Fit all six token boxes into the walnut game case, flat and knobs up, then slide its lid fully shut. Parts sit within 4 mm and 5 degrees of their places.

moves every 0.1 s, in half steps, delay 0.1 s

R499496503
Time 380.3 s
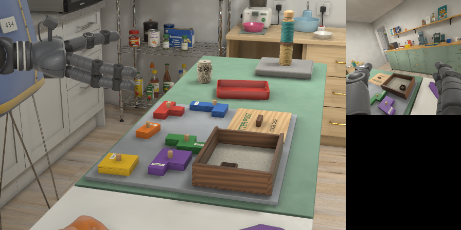C520 R474572531596507527524527407153t500408677i515590678m485590678e327652503

hold
R500498504
R501498508500498500500
R503498509
R507496512500496500500
R510498516502496499500e514508503
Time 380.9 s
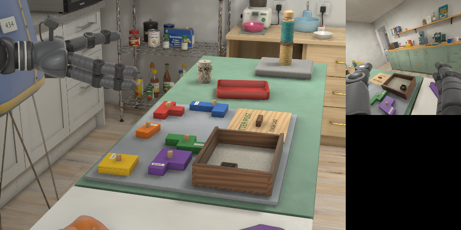C520 R475572532596507528525528407153t500408677i515590678m485590678e327652503

R511498517503494501500e520508503
R514498520503494501500e522506501
R515496524503492501500e521504499
R516498526503492501500e523504498
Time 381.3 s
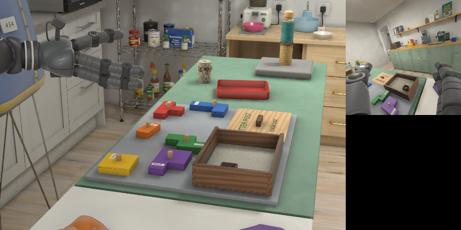C520 R477572535595507532529529409153t500408677i515590678m485590678e332652502

R517496530501492502500e526504497
R519498534501490502500e528504496
R521496535503488501500e532502495
R522498537503488501500e534502494
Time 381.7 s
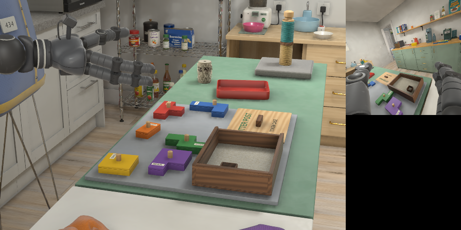C520 R481572540593507537533531411153t500408677i515590678m485590678e338652501

R523496540503488501500e537500495
R524496542501488502500e538498494
R525496546501486502500e542496493
R524498549501484504500e544496492
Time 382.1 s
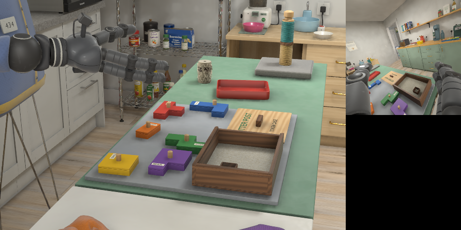C520 R487572549589508546541533415153t500408677i515590678m485590678e347652499

R522496549501484504500e544494492
R523496551501484504500e546492492
R524496553501484504500e546492492
R523498556500484504500e548488491
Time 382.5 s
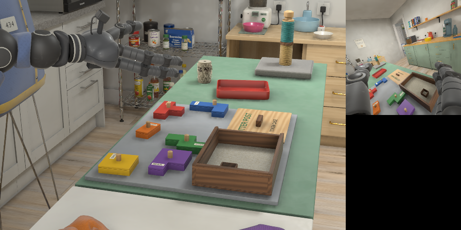C520 R492572559583509556550535420153t500408677i515590678m485590678e357650496

R521498556500484504500e548486491
R521498556500484504500e550484490
R521498556498484507500e549480488
R519500557498482507500
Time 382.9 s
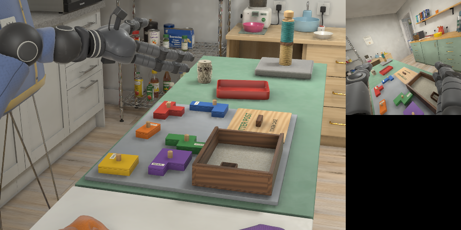C520 R497573571575512565557537427153t500408677i515590678m485590678e369647494

R517500558496482506500
R514502557496484506500
R514502555496484508500
R512504555496484508500e546470487
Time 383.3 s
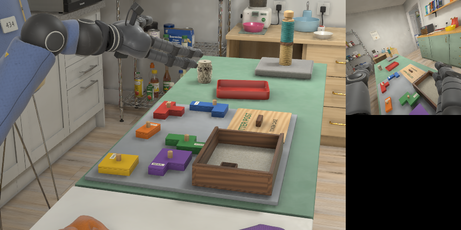C520 R501574582566517573564538433153t500408677i515590678m485590678e380641492

R512504555495484508500e545464483
R510504552495484508500e544464486
R508506550495486508500e540464487
R506508547493486509500e538464488
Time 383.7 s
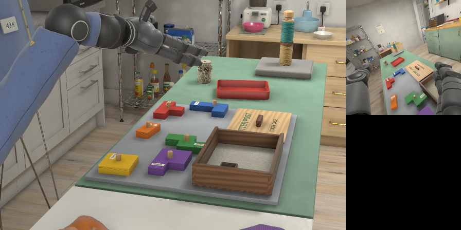C520 R503575594556523580569540440153t500408677i515590678m485590678e391634490

R506508545492486507500e538460488
R504510541492486507500e536460489
R504512539491488510500e534460488
R504512535491490510500e532458488
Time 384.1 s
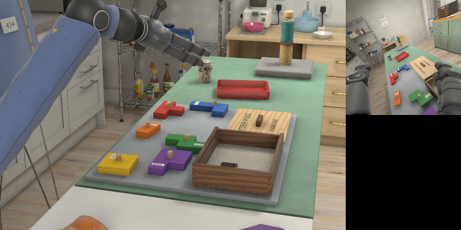C520 R505578602547529583572541444153t500408677i515590678m485590678e401626487

R504512533491490510500e530458489
R501514532491490510500e528460490
R501514527491492510500e526458488
R502514523491492510500e524458489
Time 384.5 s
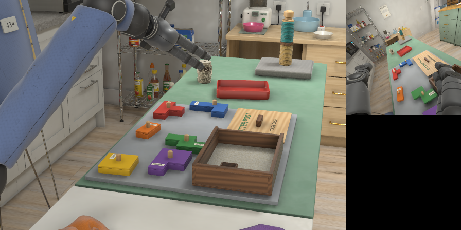C520 R506582609538539584573543448153t500408677i515590678m485590678e408618486

R501514521490492508500e522460490
R501514519490492508500e520460491
R499516515490494508500e516460490
R500514513490496508500e514462491
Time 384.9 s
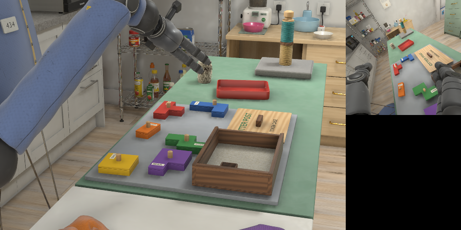C520 R506586614530546583573545449153t500408677i515590678m485590678e414609484

R498512511492496507500e514462493
R499512509493496509500e512466491
R500512506492496507500e510466492
R501512504492496507500e508468493
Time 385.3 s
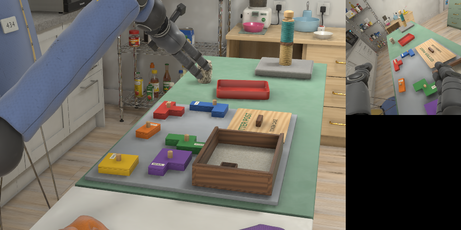C520 R506589615524553581572546448153t500408677i515590678m485590678e418601483

R499510503492498507500e505468492
R499510503492498507500e506472493
R498510501493498505500e504474494
R498508501493498505500e502476493
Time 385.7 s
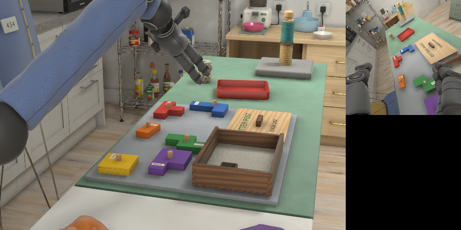C520 R506592615520558579571547447153t500408677i515590678m485590678e421594482

R498508501493498505500e502480495
R500506500495500504500e503482497
R500506500495500504500e500484496
R498502501e498484494
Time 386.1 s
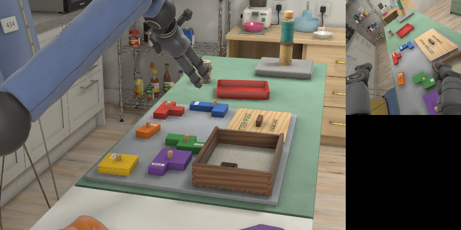C520 R507595615517562577570547446153t500408677i515590678m485590678e423590481

R498502501497498503500e499488496
R498502501e499494498
R498500501498500501500e497494497
hold
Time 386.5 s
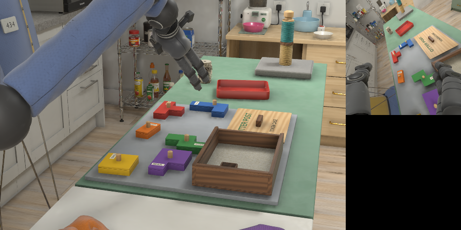C520 R507596614515564576569548446153t500408677i515590678m485590678e423587481

R499498503498500501500
hold
hold
hold
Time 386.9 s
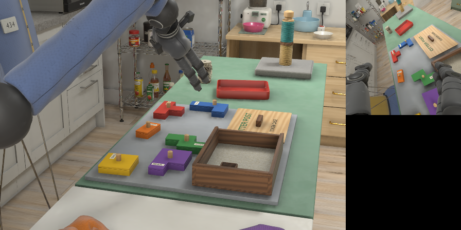C520 R507596614515564575569548445153t500408677i515590678m485590678e424586481

hold
hold
R497496503
R496494506
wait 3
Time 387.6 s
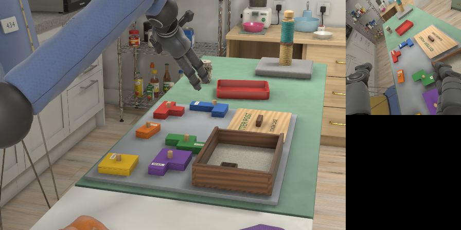C520 R506596615515564575569548445153t500408677i515590678m485590678e424586481

R506504523496498500500t500507500i500493500m500493500
R513510546491496499500t500512500i500488500m500488500e544478520
R519516570487494500500t500511500i500489500m500489500e567462533
R523516579483494500500t500509499i500490499m500490499
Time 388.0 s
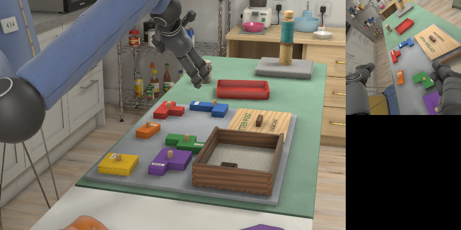C520 R508597619514566574570546445146t500415677i515583679m485583679e429584484

R525520587480494499500t500507499i500489499m500489499
R528526600476492498500t500506500i500489500m500489500
R531532608474492499500t500506500i500488500m500488500
R531534612471490498500t500507500i500487500m500487500
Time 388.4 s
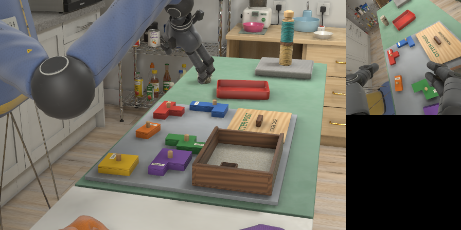C520 R514604639510577563573537443119t500426677i515568678m485568678e450578498

R530534610471490498500t500508500i500488500m500488500
R529534607471492498500t500508500i500488500m500488500
R526534601471492496500t500509500i500488500m500488500e586418618
R527534597471492496500t500509500i500488500m500488500
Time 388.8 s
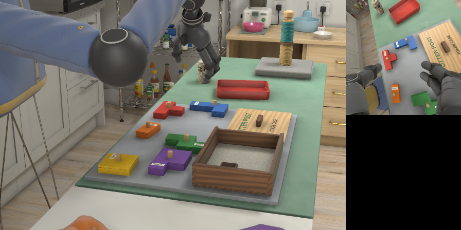C520 R520611658507587549577527442098t500434677i515555678m485555678e474571524

R529530591471492496500t500510500i500488500m500488500
R531534589469492497500t500510500i500488500m500488500
R533534584468494495500t500510500i500488500m500488500e538320633
R535536579470494494500t500511500i500488500m500488500e521290639
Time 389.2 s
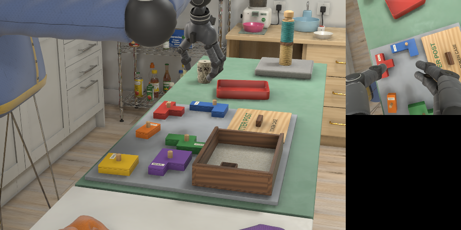C520 R527620679505596528582512443069t500447677i515539678m485539678e489556552

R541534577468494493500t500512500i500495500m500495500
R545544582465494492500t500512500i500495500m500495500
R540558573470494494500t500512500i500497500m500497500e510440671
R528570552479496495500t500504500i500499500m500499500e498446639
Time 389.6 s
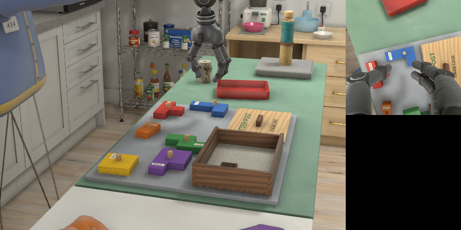C520 R535628694508599507584497446046t500461677i515530678m485530678e494527583

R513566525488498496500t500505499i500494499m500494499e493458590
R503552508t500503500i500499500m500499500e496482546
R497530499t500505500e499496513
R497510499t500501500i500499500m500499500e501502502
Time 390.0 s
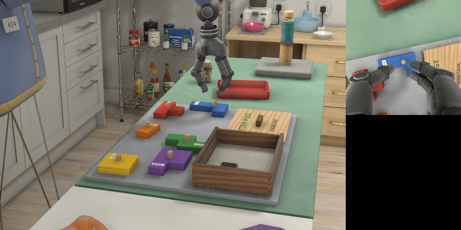C520 R539641699510600499585491448037t500468676i515527678m485527678e492519605

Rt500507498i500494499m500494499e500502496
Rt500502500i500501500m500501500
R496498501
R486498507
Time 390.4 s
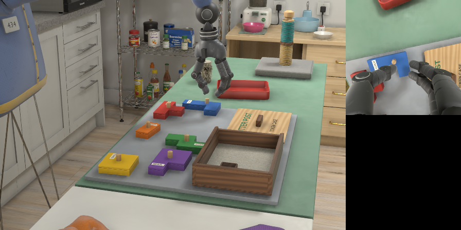C520 R539642699510599499585491448030t500472676i515524677m485524677e492518605

R476498515
R471498519
R472498517500498500500
R481498511
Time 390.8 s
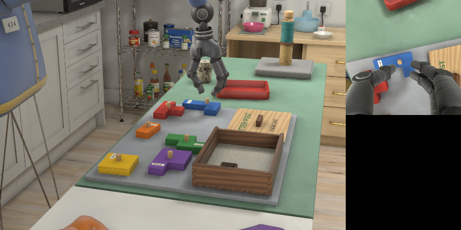C520 R534642702510599500585491448034t500471677i515528678m485528678e492518606

hold
hold
hold
hold
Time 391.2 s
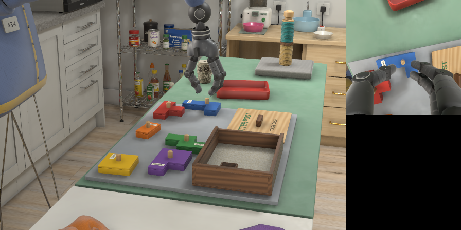C520 R533642702510599500585491448034t500471677i515528678m485528678e492518607

R498498501
hold
R497500499
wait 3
R498514501t500505500i500496500m500496500
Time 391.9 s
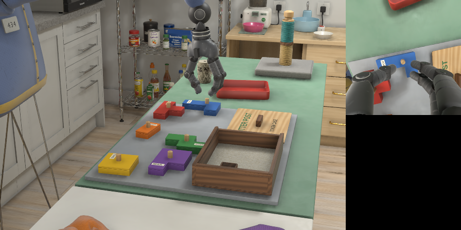C520 R532642702510599500585491448034t500471677i515528678m485528678e492518606

R498532501
R499540503t500505500i500496500m500496500
R499534503t500505500i500496500m500496500
R498520501t500505500i500496500m500496500
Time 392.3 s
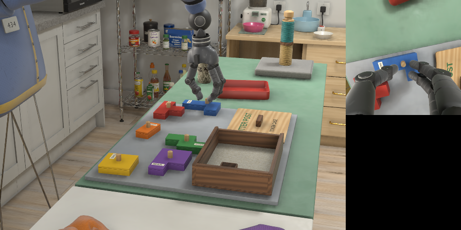C520 R533649702510600500585491448025t500476676i515524678m485524678e493522607

Rt500505500i500496500m500496500
R498500501t500504500i500496500m500496500
Rt500504500i500496500m500496500
Rt500504500i500496500m500496500
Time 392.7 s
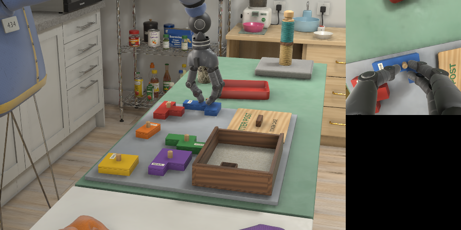C520 R533650702510600500585491448016t500482676i515520678m485520678e494523607

Rt500504500i500501500m500496500
Rt500504500i500501500m500496500
Rt500504500m500496500
Rt500504500m500496500
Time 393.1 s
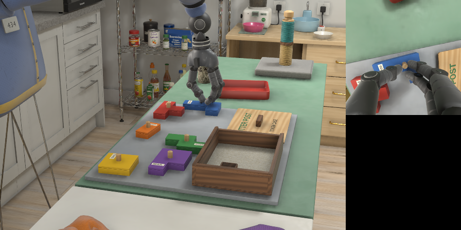C520 R533650702510600500585491448008t500487676i515519678m485515678e494523607

Rt500504500m500496500
Rt500499500m500496500
Rm500495500
Rt500501500m500500499
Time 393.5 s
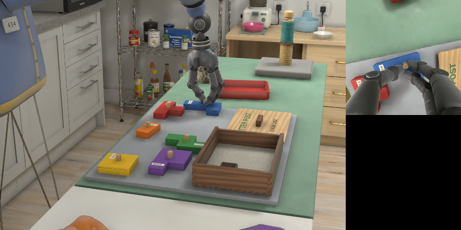C520 R533650702510599500585491448003t500490676i515520678m485511678e494523607

Rt500505499i500496499m500499499
Rt500507497i500494498m500498498
R498494501t500507497i500493498m500496499
R498478501
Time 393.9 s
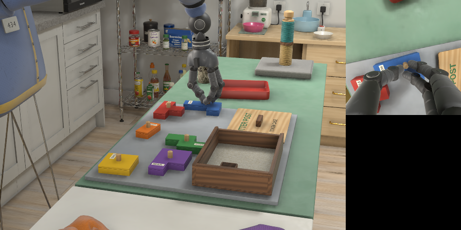C520 R533651702510599500585491448000t500491676i515520678m485508677e494523607

R498456501i500493498
R498432501
R499420498500502500500
R500422487498510501500
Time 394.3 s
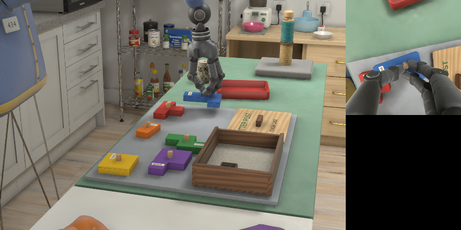C520 R532640702510599500585491448000t500492676i515520678m485506676e492518606

R499436475498518501500
R498460449500534500500e486458469
R499486422501552502500e488470451
R500496396500568500500e495492427
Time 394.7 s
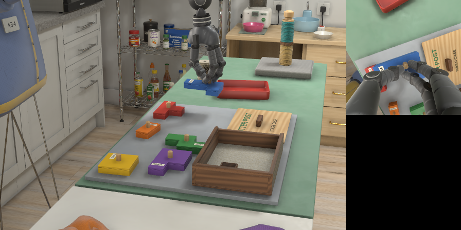C520 R533630694510599498574491433000t500492676i515520678m485506676e489509601

R500500383498578501500e489484423
R499498377498582501500e486484420
R498496379498582501500e486494416
R498496377498582501500e481486420
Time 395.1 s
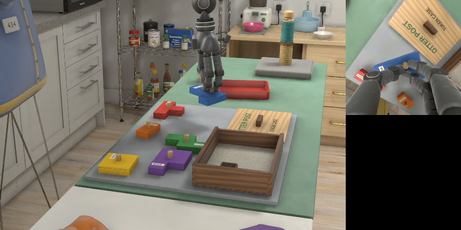C520 R533630669507600493526492404000t500492676i515520678m485506676e487505585

R500496379498582501500e479488420
R500496379498584501500e480504411
R500500379499582503500e475494420
R501498376498582501500e468490420
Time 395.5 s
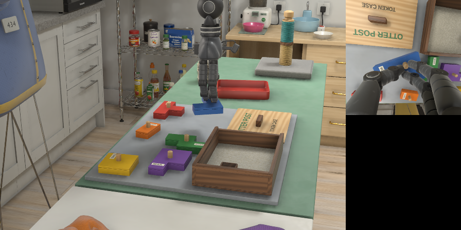C520 R533630646503600491474492404000t500492676i515520678m485506676e482503566

R499496377498582501500e469508411
R498496379498582501500e469524405
R499498377498584501500e466520408
R499496377498582501500e459496423
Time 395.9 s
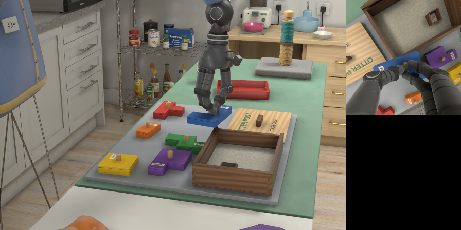C520 R533630620496600491424492435000t500492676i515520678m485506676e475503546

R499496377498582501500e455498423
R500494379498582501500e455516418
R499498377498582501500e456530414
R501496376498582501500e454534415
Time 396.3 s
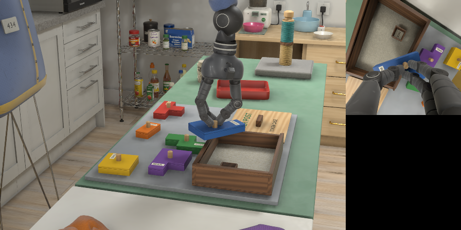C520 R533630590491600496400491497000t500492676i515520678m485506676e466504529

R498498386498576501500e455532425
R499498404497564499500e461526440
R498498426497550499500e468522454
R499502451498534501500e481520471
